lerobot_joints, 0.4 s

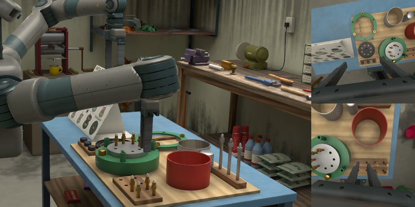R joints 111 43 -103 121 -76 83 -96, 504 -186 144, 0 1 -100, -14 -99 -1, 30. L joints 131 44 -107 101 -60 97 -125, 546 261 325, 0 0 -100, 0 -100 0, 128. Torso joints 626. Base. Camera -116 -1632 646, 40 89 -22, 92 -40 4
{"right_j1.pos": 110.9, "right_j2.pos": 42.5, "right_j3.pos": -102.7, "right_j4.pos": 121.2, "right_j5.pos": -76.3, "right_j6.pos": 83.2, "right_j7.pos": -95.7, "right_grip.pos": 23, "left_j1.pos": 130.8, "left_j2.pos": 44.1, "left_j3.pos": -106.9, "left_j4.pos": 101.2, "left_j5.pos": -59.6, "left_j6.pos": 96.8, "left_j7.pos": -125.3, "left_grip.pos": 100, "t1.pos": 625.7, "forward.pos": 0.0, "left.pos": 0.0, "turn_left.pos": 0.0}

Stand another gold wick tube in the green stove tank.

{"right_j1.pos": 108.1, "right_j2.pos": 53.0, "right_j3.pos": -105.8, "right_j4.pos": 126.6, "right_j5.pos": -82.1, "right_j6.pos": 82.6, "right_j7.pos": -108.2, "right_grip.pos": 23, "left_j1.pos": 130.8, "left_j2.pos": 44.1, "left_j3.pos": -106.9, "left_j4.pos": 101.2, "left_j5.pos": -59.7, "left_j6.pos": 96.8, "left_j7.pos": -125.4, "left_grip.pos": 100, "t1.pos": 626.0, "forward.pos": 0.0, "left.pos": -0.1, "turn_left.pos": 0.0}
